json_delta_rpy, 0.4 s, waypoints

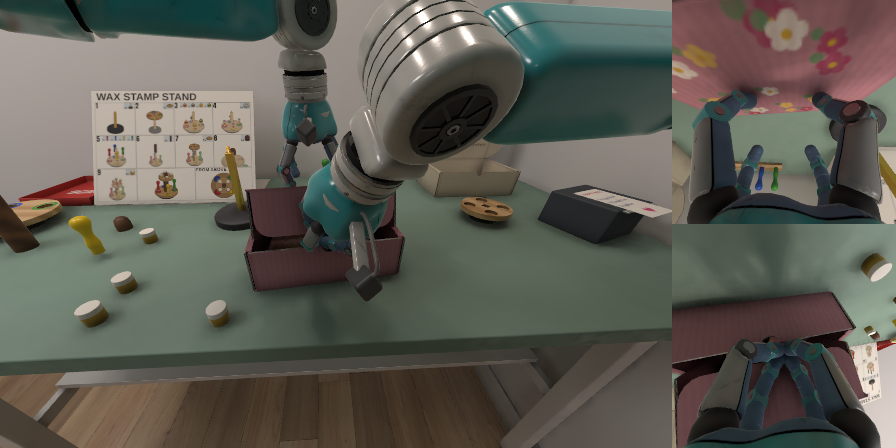R 421 2 941, 50 31 -81, 46 69 55, 3, tips 0 -8 120, 8 0 123, 0 8 122, -7 0 123. L 550 15 978, 16 -2 -99, -71 69 -13, 80, tips 0 48 124, 46 0 123, 0 -46 123, -46 0 123. Base. Head -3 30. Camera 167 -5 1108, 86 -5 -50, -5 -100 0

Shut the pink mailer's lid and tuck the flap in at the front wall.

{"right": {"position": {"x": -6.8, "y": -1.9, "z": 3.7}, "rotation": {"roll": -0.3, "pitch": 10.2, "yaw": -0.5}, "grip": 0.00, "thumb": {"thumb_x": 0.0, "thumb_y": 1.7, "thumb_z": -0.8}, "index": {"index_x": -2.1, "index_y": 0.0, "index_z": -1.2}, "middle": {"middle_x": 0.0, "middle_y": -3.7, "middle_z": -1.8}, "ring": {"ring_x": 0.0, "ring_y": 0.0, "ring_z": -0.2}}, "left": {"position": {"x": -0.9, "y": -0.8, "z": -5.3}, "rotation": {"roll": 0.3, "pitch": 0.0, "yaw": -0.2}, "thumb": {"thumb_x": 0.0, "thumb_y": -1.1, "thumb_z": 0.0}, "index": {"index_x": 14.7, "index_y": 0.0, "index_z": -1.2}, "middle": {"middle_x": 0.0, "middle_y": -0.1, "middle_z": 0.3}, "ring": {"ring_x": -0.9, "ring_y": 0.0, "ring_z": 0.2}}}
